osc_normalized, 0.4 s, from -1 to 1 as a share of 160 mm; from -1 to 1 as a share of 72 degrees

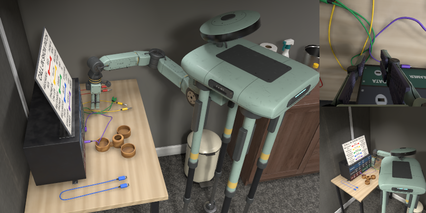R 671 358 82, 5 11 -99, -90 43 1, 34. Base. Camera -558 1023 1154, 57 -54 -62, -67 -74 3

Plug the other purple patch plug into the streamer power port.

[0.017, 0.051, -0.124, -0.015, 0.002, 0.003, 0.43, 0.000, 0.000, 0.000]
